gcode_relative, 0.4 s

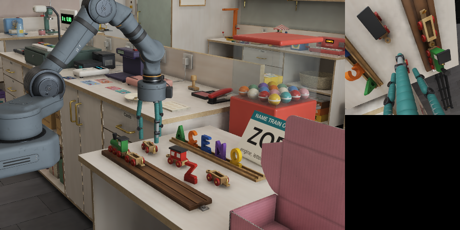R 544 65 67, 1 1 -100, -95 -31 -1, 64. Base. Camera -259 -1178 572, 56 78 -28, 81 -58 1

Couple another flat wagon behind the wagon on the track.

G91 G1 X0.5 Y-1.5 Z-23.6
